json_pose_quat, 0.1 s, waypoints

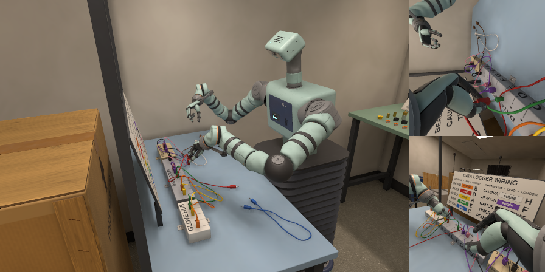R 440 -241 1059, 0 64 -77, 95 25 21, 14, tips 12 21 105, 13 58 106, 5 37 62. L 539 -10 966, 64 -4 -77, 4 100 -2, 1, tips 12 -29 104, 14 -47 105, 5 -38 52. Base. Camera 769 1018 1535, -26 -88 -40, -95 30 -5
{"right": {"position": [0.440, -0.241, 1.059], "rotation": [0.197, -0.546, -0.766, -0.275], "gripper": 0.014, "thumb": [0.012, 0.021, 0.105], "index": [0.013, 0.058, 0.106], "middle": [0.005, 0.037, 0.062]}, "left": {"position": [0.539, -0.010, 0.966], "rotation": [0.341, 0.015, 0.940, -0.017], "gripper": 0.001, "thumb": [0.012, -0.029, 0.104], "index": [0.014, -0.047, 0.105], "middle": [0.005, -0.038, 0.052]}, "base": [0.000, 0.000, 0.000]}

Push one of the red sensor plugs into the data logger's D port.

{"right": {"position": [0.441, -0.241, 1.059], "rotation": [0.196, -0.546, -0.768, -0.272]}, "left": {"position": [0.555, -0.009, 0.952], "rotation": [0.343, 0.018, 0.939, -0.032], "gripper": 0.000, "thumb": [0.014, -0.046, 0.097], "index": [0.017, -0.030, 0.097]}, "base": [0.000, -0.001, 0.000]}
